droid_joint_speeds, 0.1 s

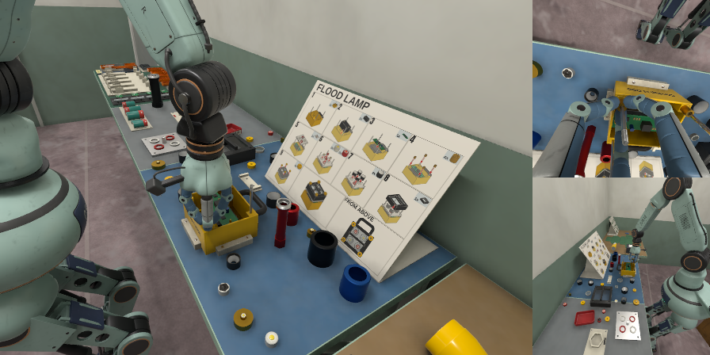R joints 45 22 121 13 34 -125, 269 -279 82, -2 4 -100, 35 94 4, 8, tips 0 -12 146, 11 6 146, -11 6 146. Torso joints 255. Base. Camera 123 -700 459, 46 71 -53, 85 -52 5

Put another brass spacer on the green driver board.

[0.00, 0.03, 0.00, 0.01, -0.02, 0.00, 1.00, 0.000, 0.000, 0.000, 0.000, 0.000, 0.000, 0.000, 0.000, 0.000, 0.000, 0.000, 0.000, 0.00]
